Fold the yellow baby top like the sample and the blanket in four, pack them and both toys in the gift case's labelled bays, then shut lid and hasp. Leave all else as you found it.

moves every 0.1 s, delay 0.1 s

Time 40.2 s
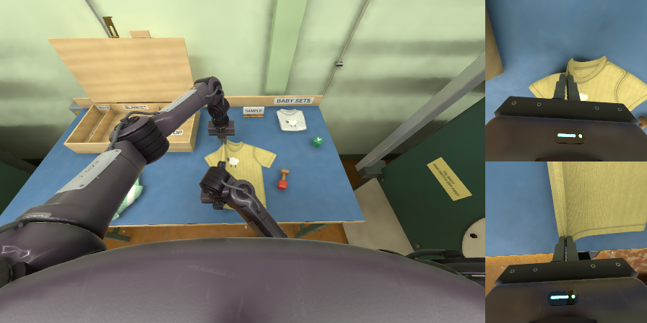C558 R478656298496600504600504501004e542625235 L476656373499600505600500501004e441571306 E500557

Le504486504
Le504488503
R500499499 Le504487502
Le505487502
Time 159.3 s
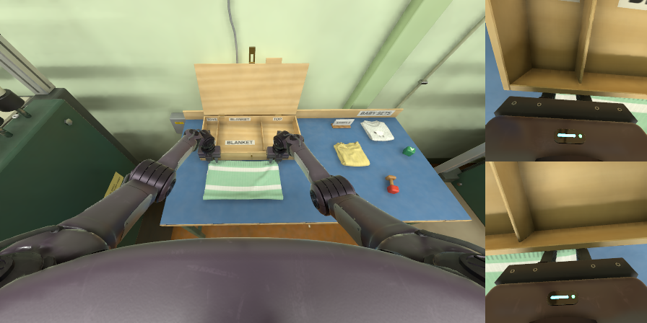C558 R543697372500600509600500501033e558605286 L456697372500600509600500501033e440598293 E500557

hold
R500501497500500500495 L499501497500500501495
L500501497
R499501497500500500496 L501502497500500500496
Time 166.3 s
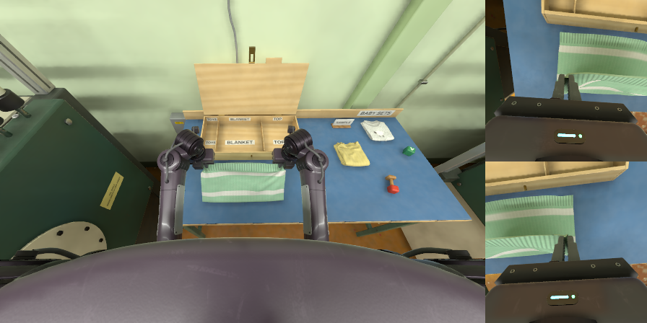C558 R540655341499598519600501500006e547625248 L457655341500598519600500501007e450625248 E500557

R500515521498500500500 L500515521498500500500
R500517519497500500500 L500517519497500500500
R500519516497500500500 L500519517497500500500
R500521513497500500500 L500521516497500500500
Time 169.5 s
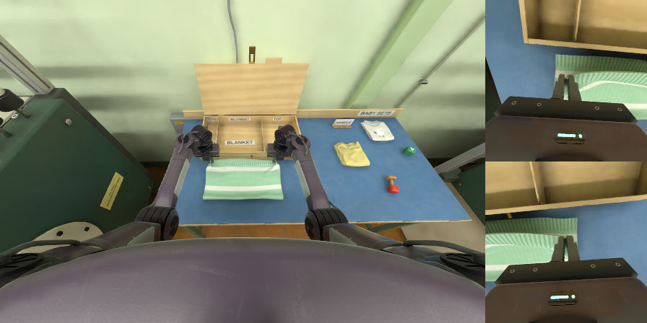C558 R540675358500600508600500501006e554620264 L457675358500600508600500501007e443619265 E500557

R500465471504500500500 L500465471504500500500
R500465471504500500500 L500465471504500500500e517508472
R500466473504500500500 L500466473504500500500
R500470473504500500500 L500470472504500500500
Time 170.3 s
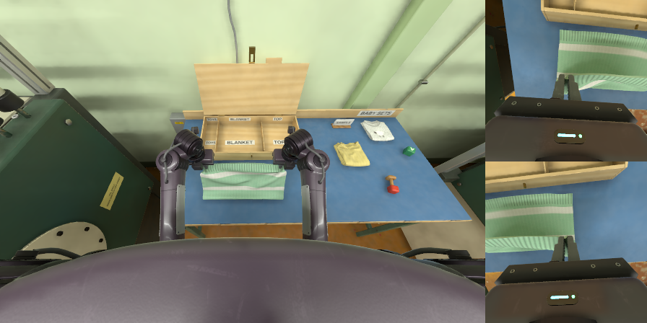C558 R540651334500598520600500501006e543625238 L457651333500598521600500501007e454625237 E500557

R500487465503499500500e499499466 L501487465502500500500e497500467
R500491468502500500500e501498468 L501490467502500501500
R500497473500500500500e502497474 L500497473500500500500
R500503477e502497479 L500503477
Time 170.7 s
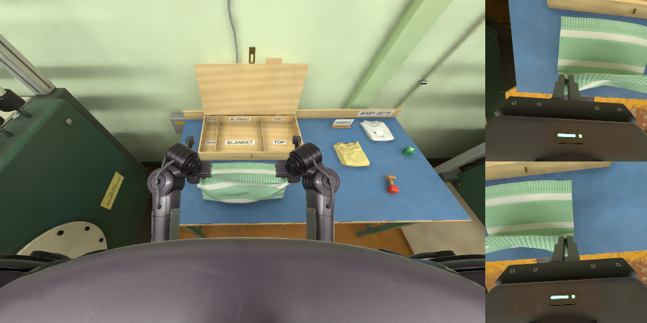C558 R540646320500597524600500501006e544625224 L458646319500597524600500501007e453625223 E500557

R500505478 L500505478
R500504477498500500500 L500505478498500501500
R500504476 L500504477
R500504477499500500500 L500504476499500500500
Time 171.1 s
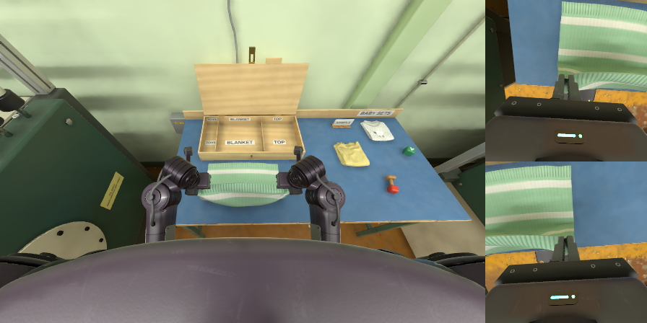C558 R540648310500597522600500501006e544622214 L458648309499598522600500501007e451623213 E500557

R500504477499500500500 L500504476499500499500
R500503484499500500500 L500502484
R500500502 L500499502
R500497517500500500500 L500498517
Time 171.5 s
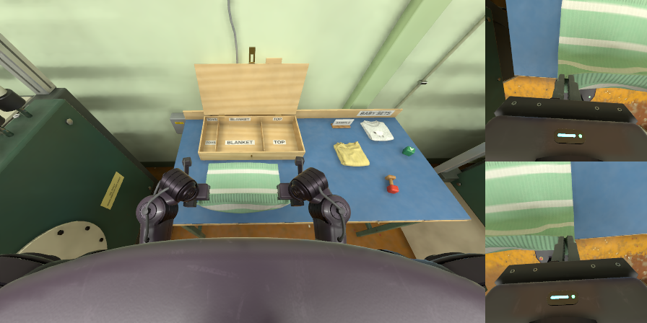C558 R541650303500598521600500501006e546621210 L458649302500598521600500501007e451621209 E500557

R500497523501500500500 L500497523501500500500
R500497522 L500497522
R500498519 L500498519
R500498518501500500500 L500498518501500500500
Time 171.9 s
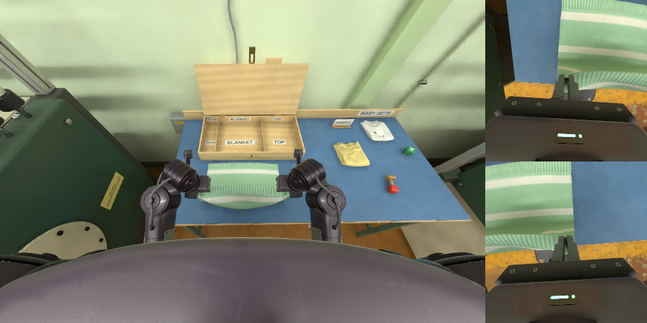C558 R540649312500598522600500501006e544624218 L458649311500598522600500501007e453624217 E500557

R500499518 L500499519
R500499519502500500500 L500499520501500501500
R500499520 L500499520502500501500
R500501520 L500501520501500500500
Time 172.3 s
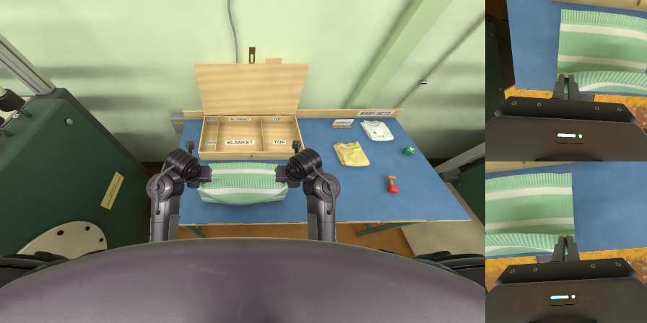C558 R540648321500597524600500501006e545625227 L458648320499597523600500501007e451625227 E500557

R500504520499500500500 L499504520
R500507521498500500500 L500507520498500500500
R500508522498500500500 L500508521498500500500
R500508522498500500500 L500508522498500500500
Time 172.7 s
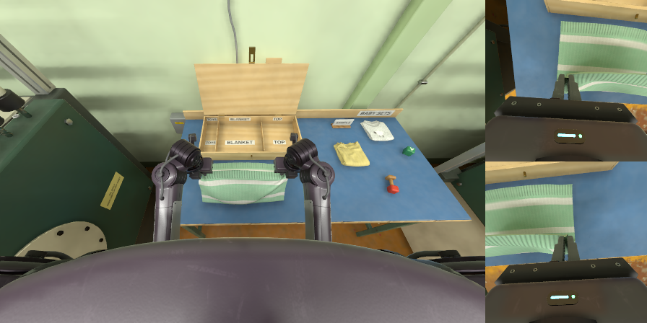C558 R540651331500598521600500501006e546626237 L458651330500598521600500501007e451626236 E500557

R500507521 L500508521498500500500
R500508520499500500500 L499509520498500500500
R500512519498500500500 L499512519498500500500
R500516519497500500500 L500515519498500500500
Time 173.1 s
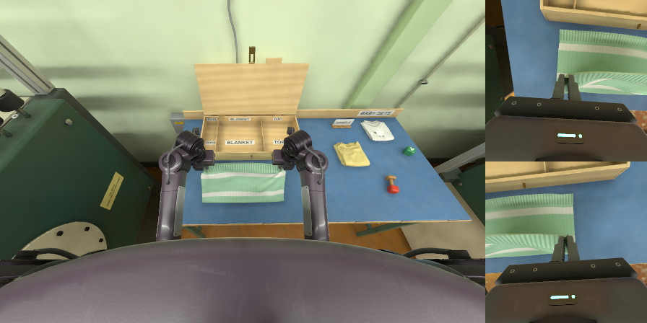C558 R540655340500598519600500501006e548625247 L457655339500598518600500501007e449625246 E500557

R500517519497500500500 L500516519498500500500
R500516519497500500500 L500516519497500500500
R500516518498500500500 L500517518497500500500
R500517517498500500500 L500517518498500500500
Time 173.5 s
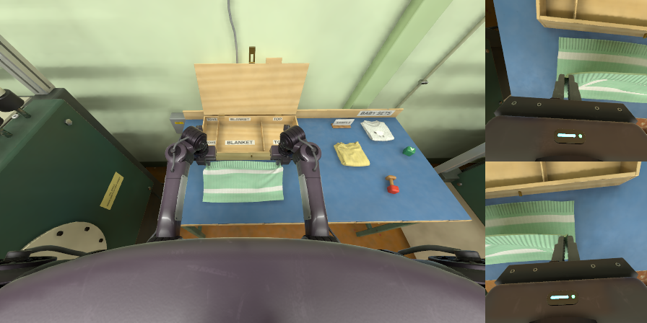C558 R540663349500599513600500501006e551623256 L457663348500599513600500501007e446623255 E500557

R500519514498500500500 L500519515498500500500
R499520512497500500500 L500520513497500500500
R499521510497500500500 L500521513497500499500
R500521511498500500500 L500521514498500499500
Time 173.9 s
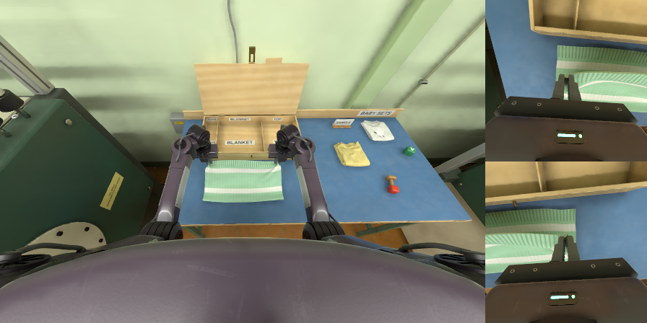C558 R540672356500600509600500501006e554620264 L457672355500600508600500501007e443620264 E500557

R500522511498500500495 L500521513498500500500
R500520510498500500500 L500520511498500500500
R501519507498500500500 L500520509498500500500
R500518506498500500500 L500518507498500500500
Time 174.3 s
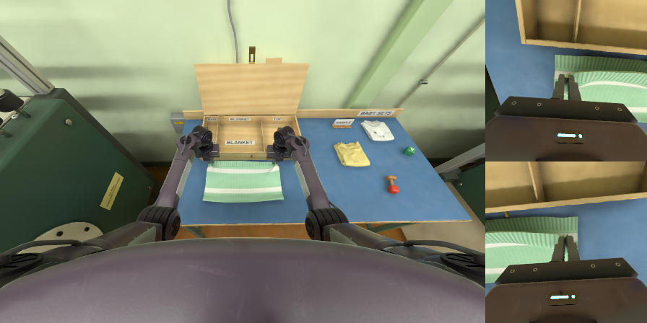C558 R540682360500600505600500501006e556616271 L457682361500600504600500501007e441615272 E500557

R499518506498500500500 L500517505498500500500
R500518506498500500500 L500518505
R500518505498500500500 L500518506499500500500
R500514504 L499515505498500500500
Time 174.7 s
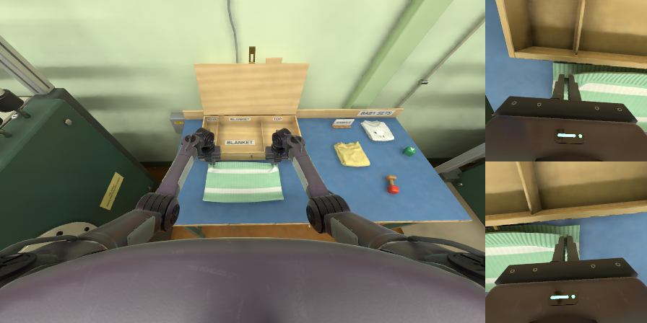C558 R540691364500600501600500501004e556611279 L457691364500600501600500501007e441610280 E500557

R500507502 L500507502
R500501499500500500500
hold
hold
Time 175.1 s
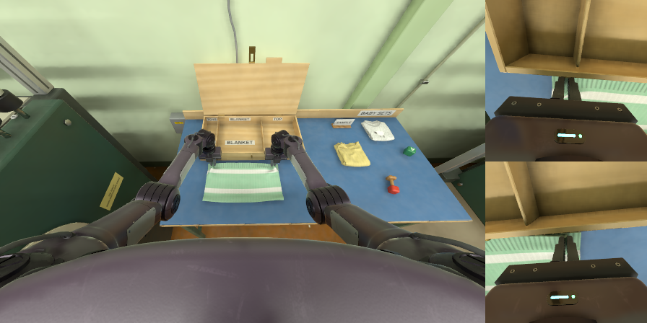C558 R540694364500600500600500501004e556610281 L457694365500600499600500501007e442608282 E500557

hold
hold
hold
hold
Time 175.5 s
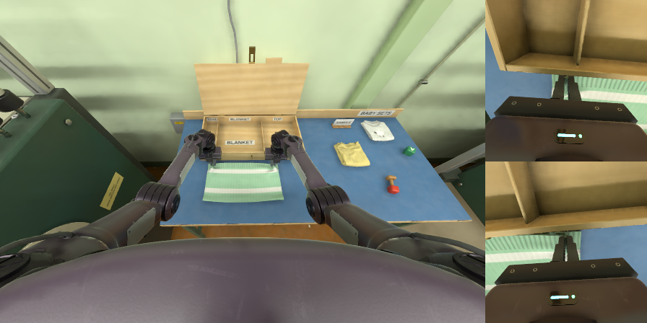C558 R540694365500600500600500501004e556609281 L457694365500600500600500501007e442608282 E500557

hold
L500499498
R501498498500500500510 L499499498500500500506
R503499499500500500509 L497498499
R505499499500500500521 L495498499500500500518
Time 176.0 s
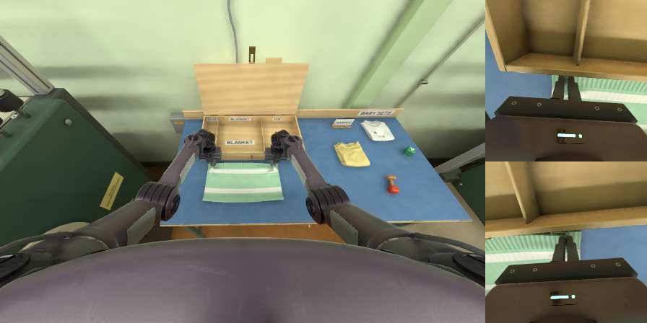C558 R540694365500600500600500501004e556609281 L457694365500600499600500501007e442608283 E500557

R505498498 L495499498
R505498498500500500523 L495499498501500500526
R505499498 L495498498
R505499498500500500537 L495498498500500500513
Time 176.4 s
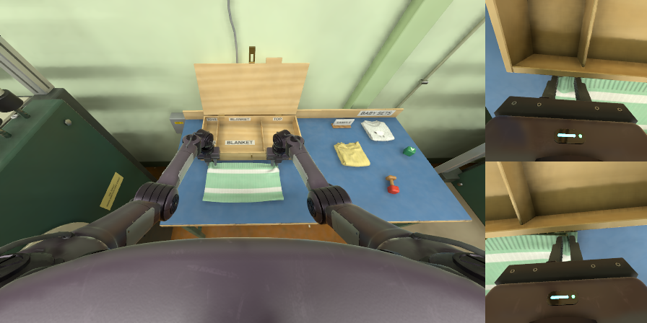C558 R542694365500600500600500501017e557609281 L455694366500600500600500501037e440608282 E500557

R505499499 L495499498
R505498499 L495499498
R504498498 L497498498
R502498498 L498497498
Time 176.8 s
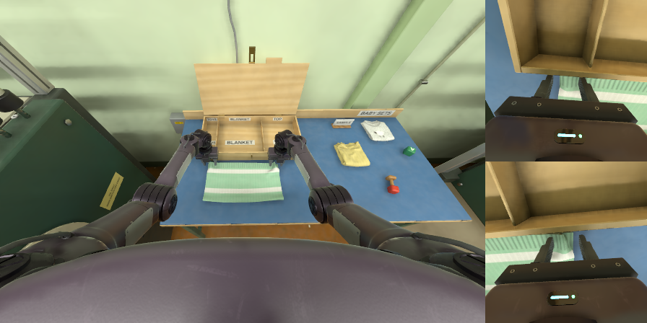C558 R545694365500600500600500501050e558609281 L452694365500600500600500501050e440608282 E500557

R502497498 L498497498
R501494497 L499495497
R499487494 L501487496
R498480492 L502479495
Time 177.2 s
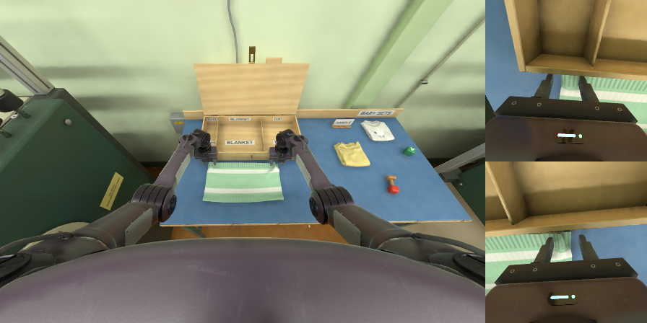C558 R545692364500600500600500501050e558611279 L452693365500600500600500501050e439610280 E500557

R497477491 L502476494
R497477490 L502477494
R497477491500500500500 L502478495
R498481493 L502481496
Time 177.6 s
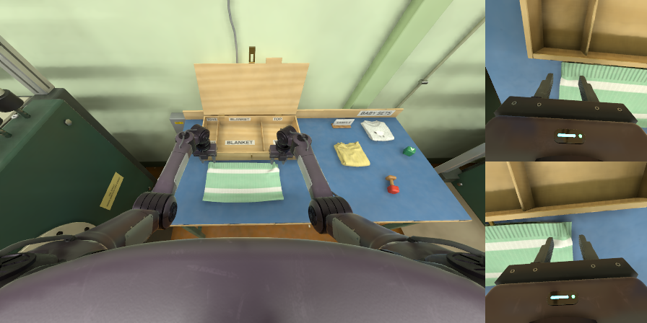C558 R544682361500600500600500501050e557615274 L453683364500600500600500501050e440613277 E500557

R499490496 L502490497
hold
hold
hold
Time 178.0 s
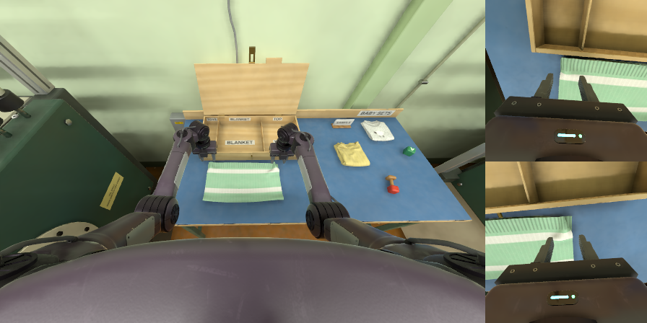C558 R544679360500600500600500501050e556615273 L454679363500600500600500501050e441613276 E500557

hold
R500500493500507500500 L502499498
R499501489500515500500 L506499498501500500500
R497501487501517500500 L508499498
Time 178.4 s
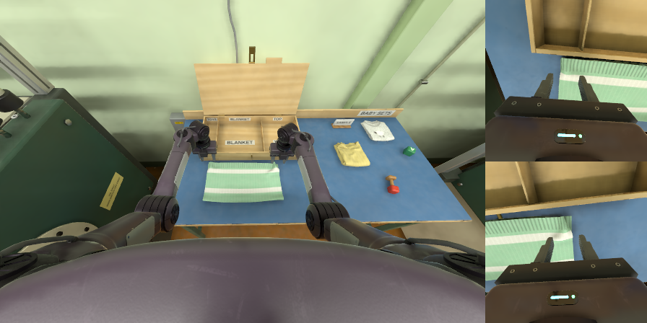C558 R544679358500600500600500494050e555617270 L454679363500600500600500501050e441613275 E500557

R497501487501517500500 L508499498501500500500
R497502486500517500500 L509500498e504500499
R496502486500517500500 L509500498501500500500
R496502485500517500500 L510500498
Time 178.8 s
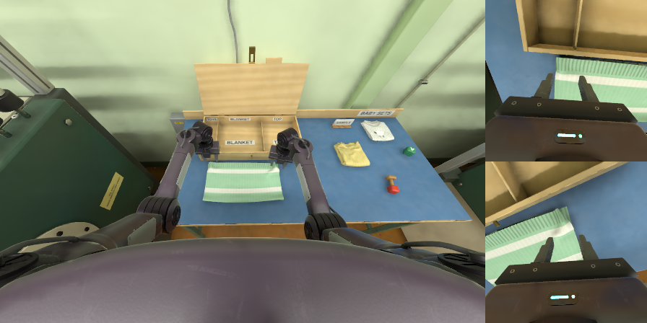C558 R542680353500600501595500468050e554620263 L458679363500600501600500501050e443614274 E500557

R496502485500517500500 L510500498501500500500
R495502485500517500500 L511500498
R495502484500517500500 L511500498501500500500
R494502484500517500500 L511500498
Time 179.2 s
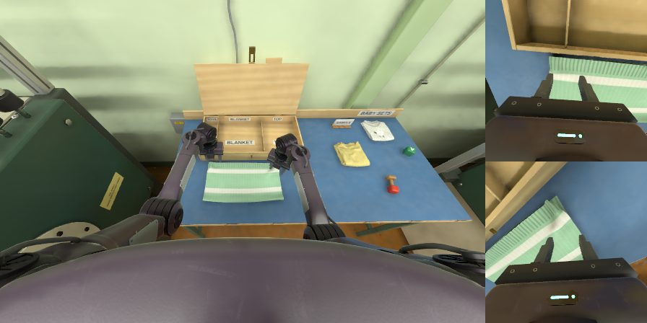C558 R540681347500600501583500444050e553623256 L463680362500600502600500501050e444614274 E500557

R494502484499516500500 L511500498501500499500
R493502484499516500500 L511500498
R492502485500517500500 L512500498501500500500
R491502485500517499500 L512501499
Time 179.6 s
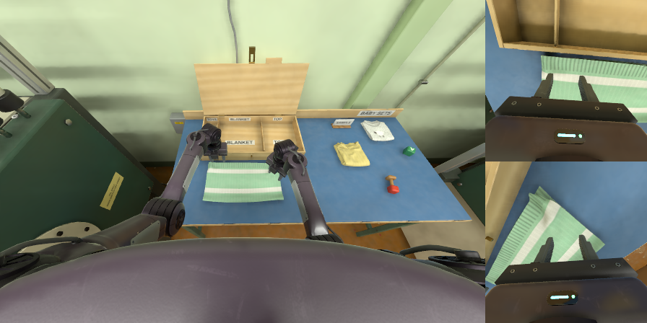C558 R537683340500600500566500425050e552624250 L467680362501600503600499501050e445614274 E500557

R492502484500517499497 L512501499501500500497
R491502485500517500500 L512501498501500500497
R490502486500517500500 L512501498501500500500
R489502486500517500500 L512501498501500500500
